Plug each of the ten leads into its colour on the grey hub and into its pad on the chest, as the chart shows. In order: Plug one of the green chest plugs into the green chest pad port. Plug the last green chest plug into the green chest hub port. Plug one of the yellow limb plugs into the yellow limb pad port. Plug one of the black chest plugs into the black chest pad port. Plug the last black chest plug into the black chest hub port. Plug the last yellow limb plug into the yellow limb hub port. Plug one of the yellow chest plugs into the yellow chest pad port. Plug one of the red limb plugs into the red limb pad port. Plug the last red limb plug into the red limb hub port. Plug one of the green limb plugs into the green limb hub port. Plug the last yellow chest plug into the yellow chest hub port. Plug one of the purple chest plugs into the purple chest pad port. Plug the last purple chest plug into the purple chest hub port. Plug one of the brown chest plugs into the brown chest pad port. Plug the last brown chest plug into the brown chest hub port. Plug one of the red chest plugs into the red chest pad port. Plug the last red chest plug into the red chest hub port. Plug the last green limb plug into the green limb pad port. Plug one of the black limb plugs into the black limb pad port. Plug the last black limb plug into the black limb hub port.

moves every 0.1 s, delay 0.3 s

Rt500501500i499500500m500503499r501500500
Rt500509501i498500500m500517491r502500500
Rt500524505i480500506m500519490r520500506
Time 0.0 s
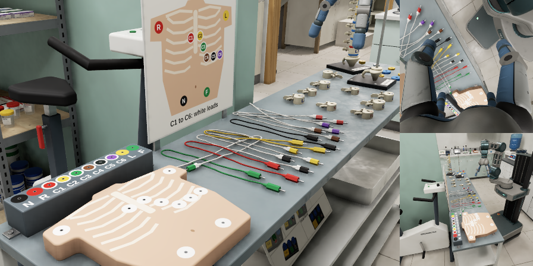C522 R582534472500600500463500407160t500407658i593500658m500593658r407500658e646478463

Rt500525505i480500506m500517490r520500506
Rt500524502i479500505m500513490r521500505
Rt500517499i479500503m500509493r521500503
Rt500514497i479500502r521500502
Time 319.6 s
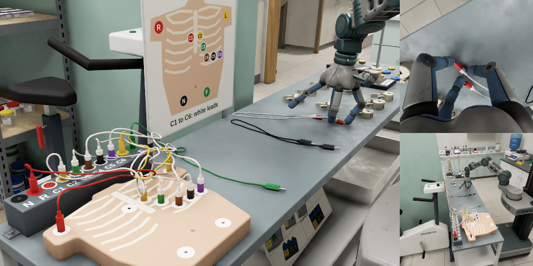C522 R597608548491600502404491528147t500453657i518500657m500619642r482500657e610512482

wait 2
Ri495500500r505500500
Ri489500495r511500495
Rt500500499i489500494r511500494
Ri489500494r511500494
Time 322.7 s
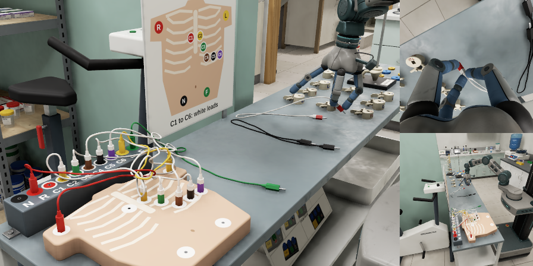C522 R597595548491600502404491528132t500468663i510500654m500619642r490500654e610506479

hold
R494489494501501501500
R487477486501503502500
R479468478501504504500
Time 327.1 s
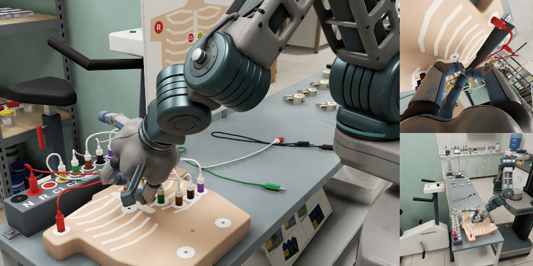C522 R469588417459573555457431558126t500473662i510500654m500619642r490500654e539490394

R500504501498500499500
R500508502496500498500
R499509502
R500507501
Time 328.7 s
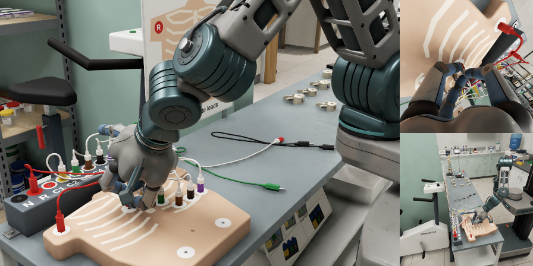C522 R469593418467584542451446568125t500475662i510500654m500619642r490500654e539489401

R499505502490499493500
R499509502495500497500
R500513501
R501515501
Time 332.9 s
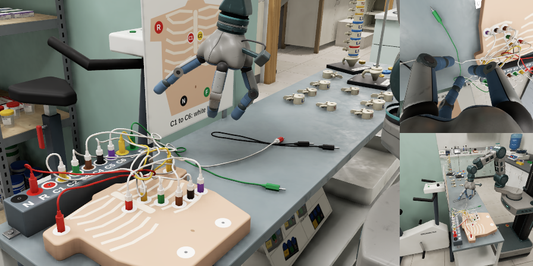C522 R512571466482598500402482503147t500452657i518500657m500619642r482500657e583480436

R536500540501479497500
R536500541502479497500
R536500541502478497500
R535502539502478497500
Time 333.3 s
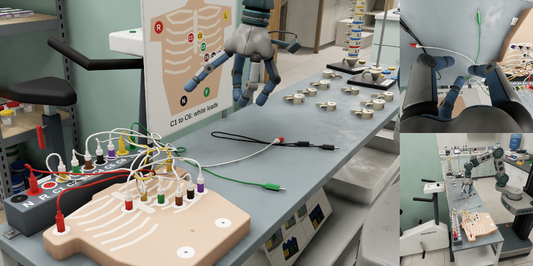C522 R527571483487599495405486471147t500452657i518500657m500619642r482500657e587481444

R532508536502479498500
R528515531502481498500
R519523521502488499500
R510530512
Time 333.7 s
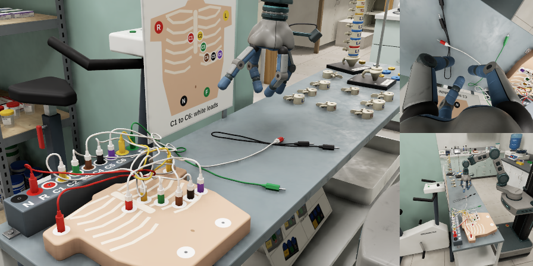C522 R542572501492599494419490442147t500452657i518500657m500619642r482500657e589485452

R503534504501499500500e498511511
R501536501
R500533500
R500527500
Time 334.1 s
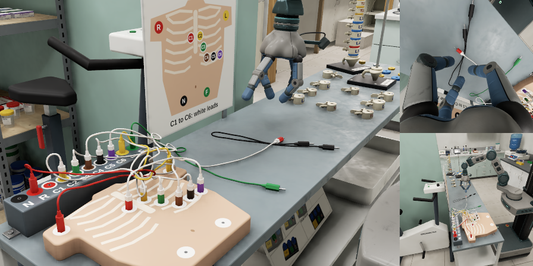C522 R549582509494600494428491431147t500452657i518500657m500619642r482500657e589489458

R499516499
hold
hold
hold
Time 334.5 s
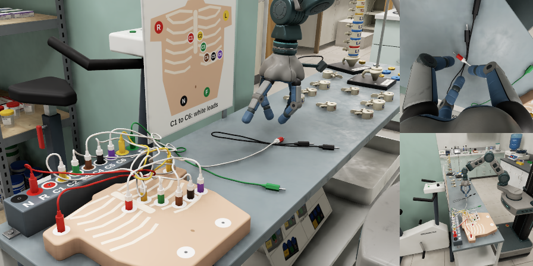C522 R549595509494600494428492431147t500452657i518500657m500619642r482500657e587493462

hold
R500510500500499500500
R500520500500497499500
R500523499500497499500
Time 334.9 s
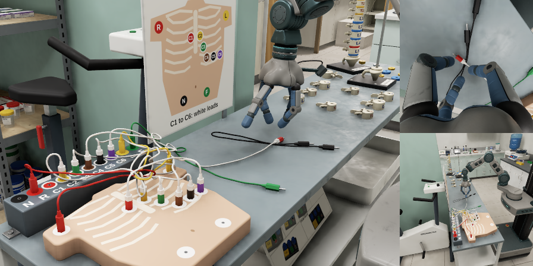C522 R549596509494600494428492431147t500452657i518500657m500619642r482500657e587493462

R500519499501497500500
R500514499
R500510500
R500507500
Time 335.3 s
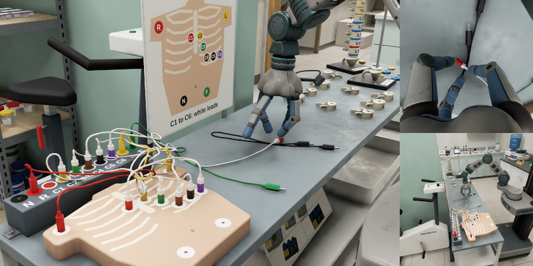C522 R549604508495600494431492428147t500452657i518500657m500619642r482500657e585496464

R500506500
hold
R500502500t500501500
hold
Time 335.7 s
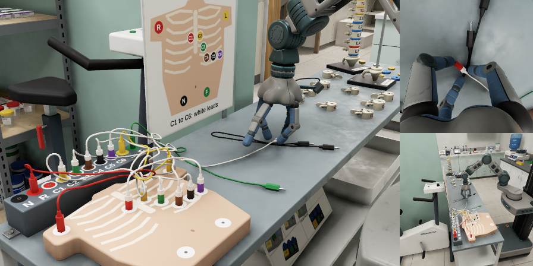C522 R549607509495600495432493427147t500452657i518500657m500619642r482500657e584497466

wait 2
Ri491500497r509500497
Ri489500494r511500494
Ri489500494r511500494
Rt500500501i489500494r511500494
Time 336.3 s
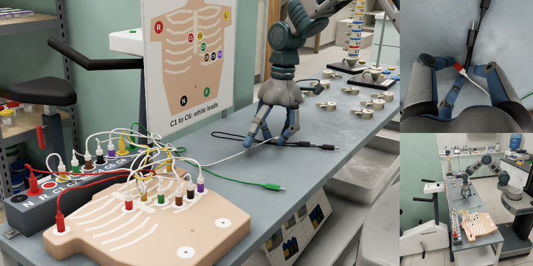C522 R549608509495600495432493427147t500453657i517500657m500619642r483500657e584497466

Ri489500494r511500494
Rt500499500
hold
hold
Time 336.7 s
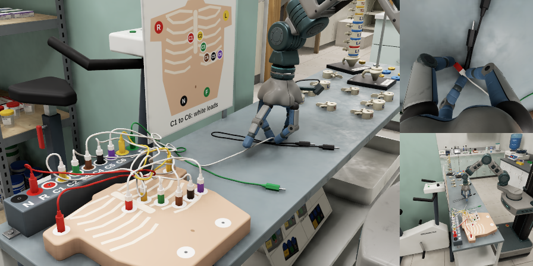C522 R549608509495600495432493427147t500453658i510500654m500619642r490500654e584497466

Rt500499499
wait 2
Rt500501501
R500498500t500502502
R500488500
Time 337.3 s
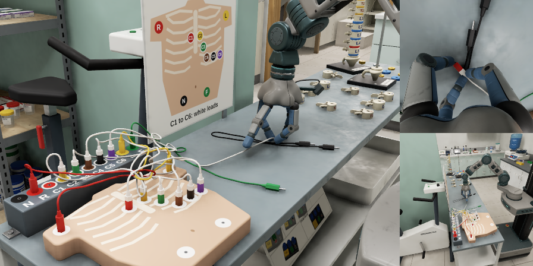C522 R549608509495600495432493427148t500452657i510500654m500619642r490500654e584498466

R500477499t500502502
R500471500t500501500
R500472500t500499499
R500482500
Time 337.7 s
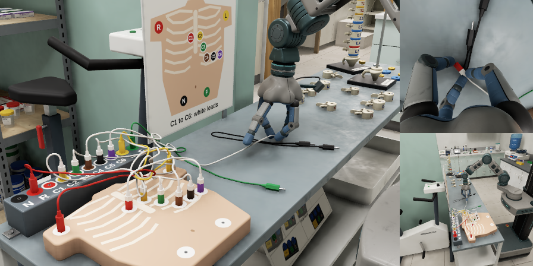C522 R549603508495600495432493427146t500454659i510500654m500619642r490500654e585495464

hold
hold
hold
Rt500508500
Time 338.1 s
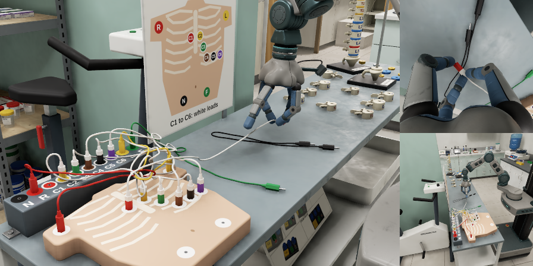C522 R549595508495600495432493427147t500453658i510500654m500619642r490500654e587492461

Rt500511502
Rt500511502
Rt500508503
Rt500509503
Rt500510502
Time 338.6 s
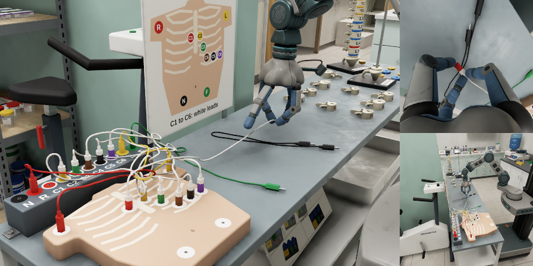C522 R549595508495600495432493427142t500457660i510500654m500619642r490500654e587492461

Rt500513499
hold
hold
hold
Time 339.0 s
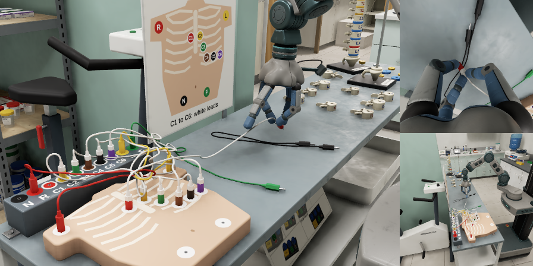C522 R549595508495600495432493427131t500469663i510500654m500619642r490500654e587492461

R493489496499502501500
R485478491497504502500
R477469485496505503500
R471465480496506504500
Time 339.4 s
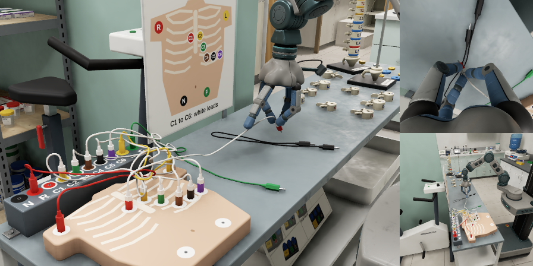C522 R549595508495600495431492428125t500475661i510500654m500619642r490500654e587492461

R466466477496508505500
R463470475495508506500
R460476474495508506500
R459481472495507506500e491497493
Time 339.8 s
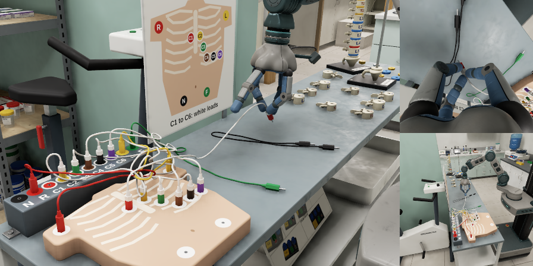C522 R538582501489599491426485434125t500475661i510500654m500619642r490500654e586487455

R457487471496507506500e490499494
R457492471496507506500
R455495470496507506500
R454497469496507506500
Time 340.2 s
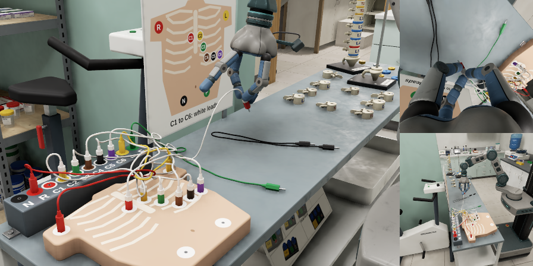C522 R521572489480597486421476444125t500475661i510500654m500619642r490500654e582486452

R455498470497507507500
R456498470497507507500
R456497470497507507500
R456498470497507506500
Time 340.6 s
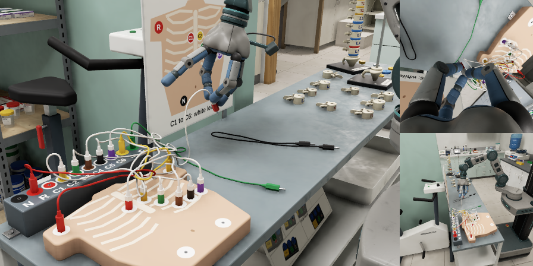C522 R502570476470594484417466455125t500475661i510500654m500619642r490500654e575485448

R456498470498507506500
R456498470498507507500
R456497470498507507500
R456497470498507507500
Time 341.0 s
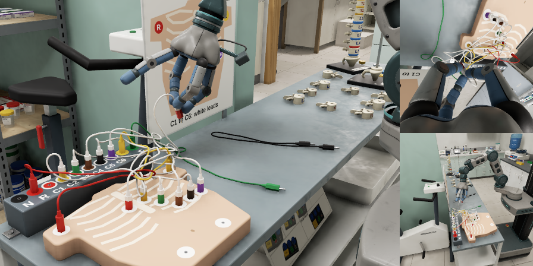C522 R483569463460590484417457465125t500475661i510500654m500619642r490500654e567485444

R455497470499507506500
R456497469499507506500
R456497469499507507500
R456498470499508507500
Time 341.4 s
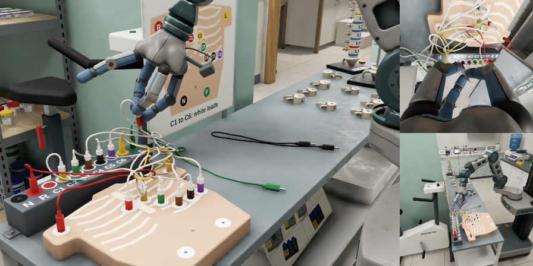C522 R464568450451586486418449475125t500475661i510500654m500619642r490500654e558486438

R455499470500508507500e475508484
R456501470500507507500
R465509475500506506500
R473517482500505505500
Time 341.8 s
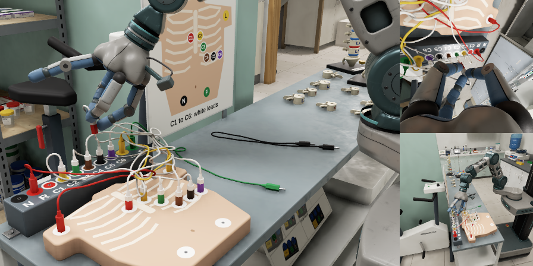C522 R445567437442581490421441485125t500475661i510500654m500619642r490500654e547488431

R483525489
R492529495500501501500
R497529499
R500525500
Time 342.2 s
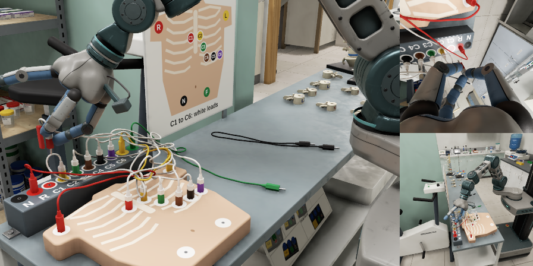C522 R431572427436576494424435492125t500475661i510500654m500619642r490500654e538492426

R501515500
R501506500
hold
hold
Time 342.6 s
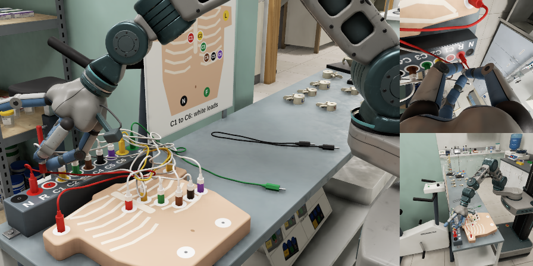C522 R430583426435576495424435492125t500475661i510500654m500619642r490500654e533496426

hold
R500503504500500498500
R499506507500500496500
R498505509500500496500
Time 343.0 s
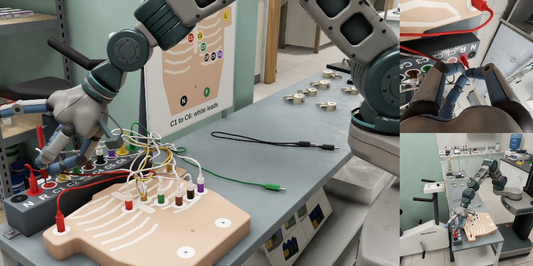C522 R430584426435576495424435492125t500475661i510500654m500619642r490500654e533496426

R499502509
R500503506
R500506504
R500507501
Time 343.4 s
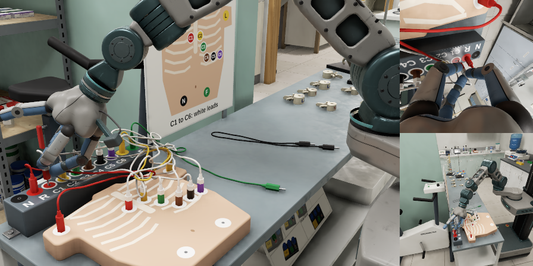C522 R430585429439579495422439492125t500475661i510500654m500619642r490500654e531497427

R500507500
hold
hold
hold
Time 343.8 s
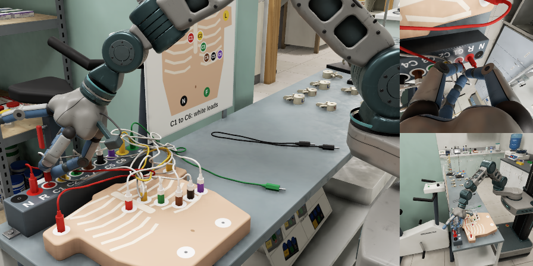C522 R429588430439579495422438492124t500476661i510500654m500619642r490500654e530498428

hold
hold
R500501500500500495500
R499501500500500489500
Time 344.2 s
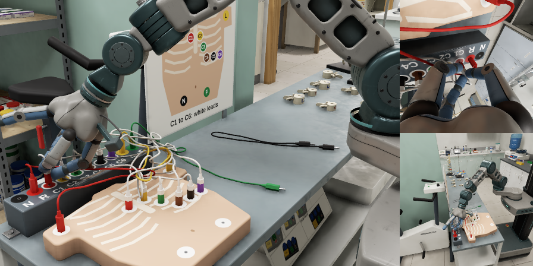C522 R429588430439579495422438492124t500476661i510500654m500619642r490500654e530498428

R498501500501500483500
R498501500502500480500
R498501500502501481500
R498502500501501485500
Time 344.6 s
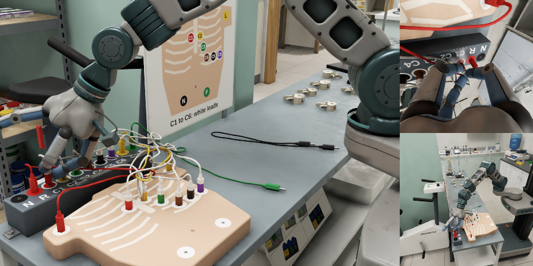C522 R429588430450587495414450491123t500476661i510500654m500619642r490500654e526500427

R499506500501500491500
R499510500
R499513500500500499500
R499514501
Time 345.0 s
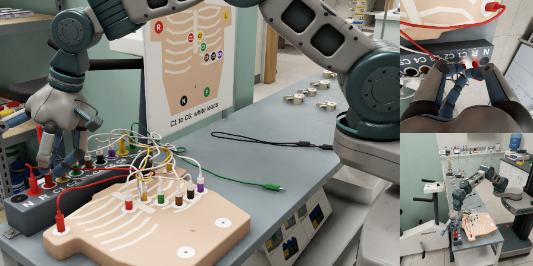C522 R429589430470595498405470490123t500477661i510500654m500619642r490500654e517505423

R500512501
R501511501i492500496
R502506501
R502501501
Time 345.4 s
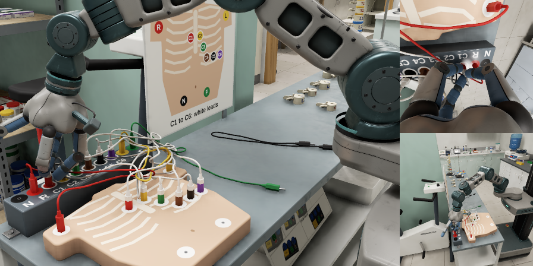C522 R429590430470595498405470490123t500477661i510500653m500619642r490500653e516506423

R501500501
hold
hold
Rt500491498i506500500r494500500
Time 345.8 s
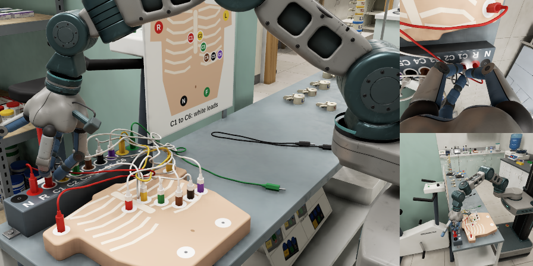C522 R429590430471596498405471490123t500477661i511500654m500619642r491500653e516505423

hold
Rt500492497i506500500r494500500
Rt500489498i506500499r493500500
Rt500487499i504500502r493500503
Rt500486499i501500502r497500503
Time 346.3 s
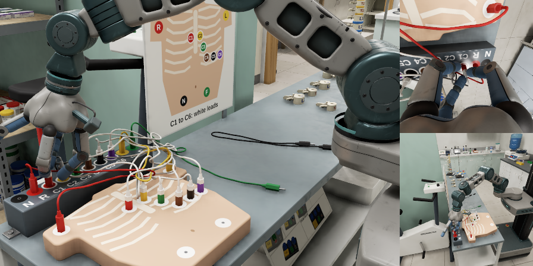C522 R429590430471596498405471490131t500469659i516500654m500619642r487500653e516505423

Rt500491500i497500501r501500502
Ri498500501r501500502
Ri499500502r499500502
Rr498500503
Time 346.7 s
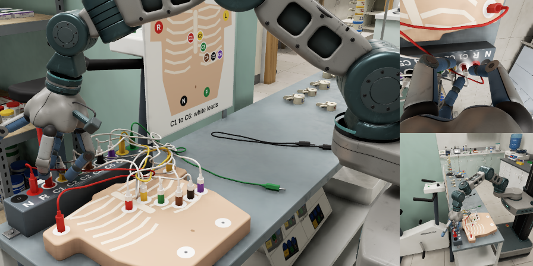C522 R429590430471596498405471490146t500454657i518500655m500619642r484500654e516505423

Ri501500502r497500503
hold
hold
R500487500
R500473500
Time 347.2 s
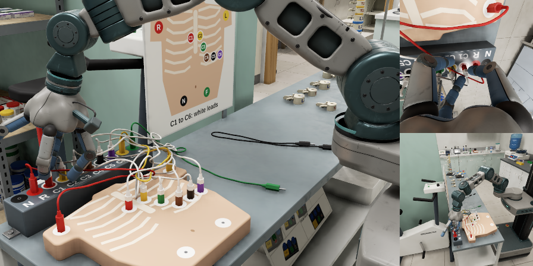C522 R429590430471596498405471490147t500453658i518500657m500619642r484500657e516505423

R501462501
R504459501r499500500
R516463503500502499500
R530471506500504498500
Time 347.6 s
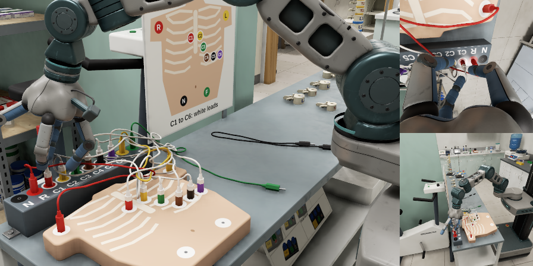C522 R429581430471596498405471490147t500453658i518500658m500619642r483500658e518502423

R543484509500506497500
R550494509500506496500
R553500509500506496500
R553500510500506496500
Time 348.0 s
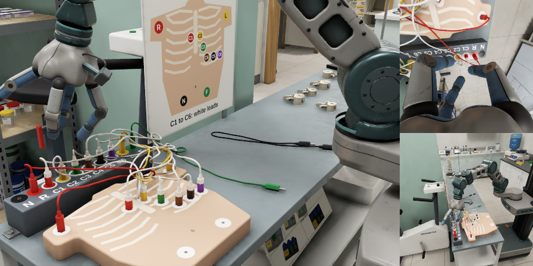C522 R441568433472596499404472495147t500453658i518500658m500619642r482500657e529493424

R553500510499507496500
R553500510499507496500e542488506
R553500510499506496500
R554500511499506496500
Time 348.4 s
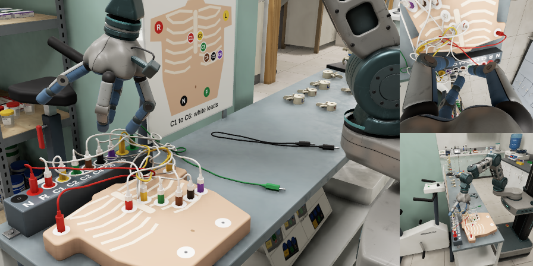C522 R463568437477597502403477505147t500453658i518500658m500619642r482500657e547484425

R553500510499506496500
R552500509499506496500
R553500510499507496500
R553500510499507496500
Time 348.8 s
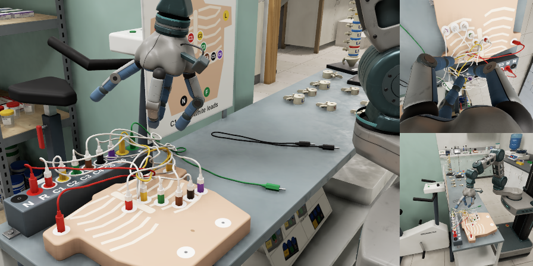C522 R486568442481598503403481514147t500453658i518500658m500619642r482500657e565480427

R553500510499506496500
R552500510499506496500
R552501510499506496500
R551503510499506497500
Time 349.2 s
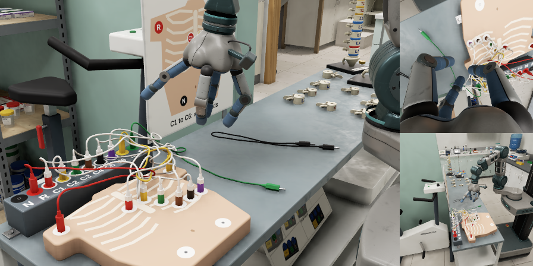C522 R509568447486599503404486523147t500453658i518500658m500619642r482500657e582477427

R543512509499506497500
R532521506499505497500
R518529504
R509533502
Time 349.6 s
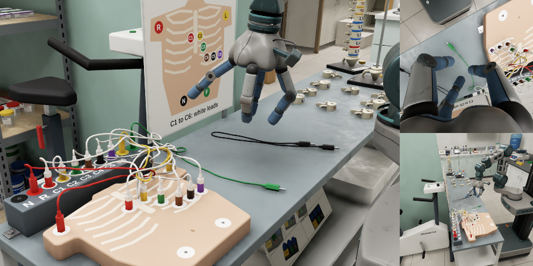C522 R530570451490599503406490532147t500453658i518500658m500619642r482500657e597477425

R503535501e484500513
R500535500e481501516
R501532500e481503514
R500527500e484504511
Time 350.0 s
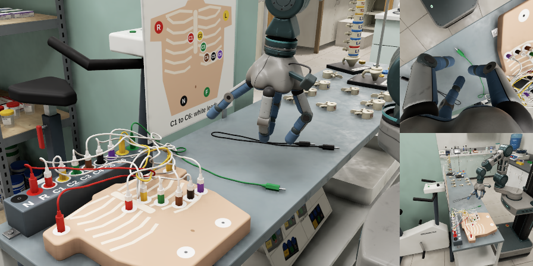C522 R535584452492600503406492534147t500453658i518500658m500619642r482500657e594477427

R499516500e491504506
R500506500e498502502
hold
hold
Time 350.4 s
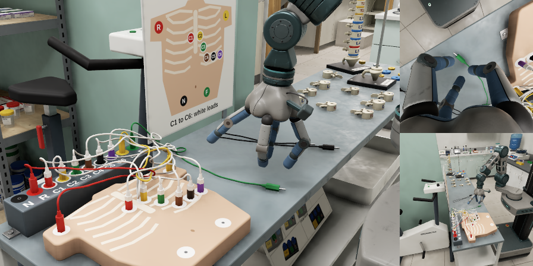C522 R535595452493600503406492534147t500453658i518500658m500619642r482500657e588478432

hold
R500510500500501500500
R500519500
R500522500500501500500e486508508
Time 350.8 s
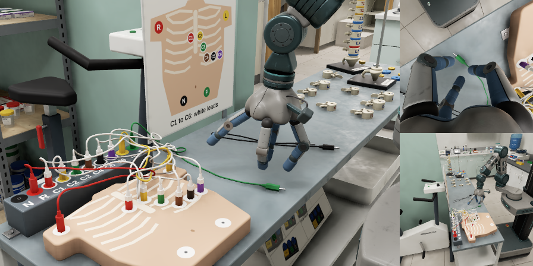C522 R535595452492600503406492534147t500453658i518500658m500619642r482500657e587479432

R500519500500501500500
R501514500
R499510500
R500508500
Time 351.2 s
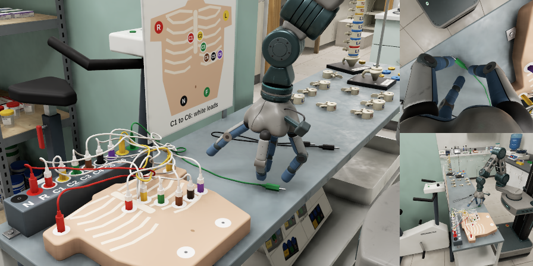C522 R535604452493600503407492536147t500453658i518500658m500619642r482500657e581482435

R501506500
R500504500
hold
Rt500501500
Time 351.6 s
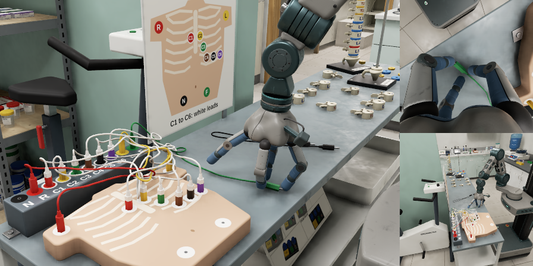C522 R535607452492600503407492536147t500452658i518500658m500619642r482500657e578483436

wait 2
Ri489500495r511500495
hold
Ri489500494r511500494
Rt500499500i489500494r511500494
Ri489500494r511500494
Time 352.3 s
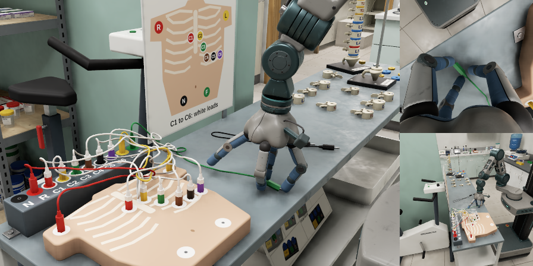C522 R535608452493600503407492536147t500453658i517500657m500619642r484500657e578483436

Ri490500494r510500494
hold
hold
Rt500501500
hold
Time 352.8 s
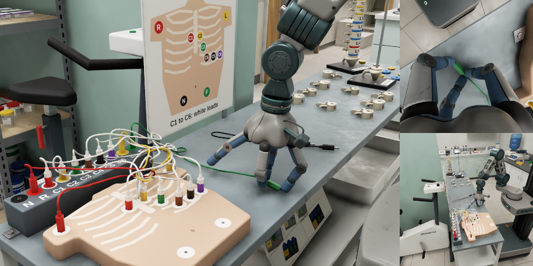C522 R535608452493600503407492536147t500452657i510500654m500619642r490500654e578483436

hold
R499492501
R498483502
R494478505
R489478508
R487480510
R488484509
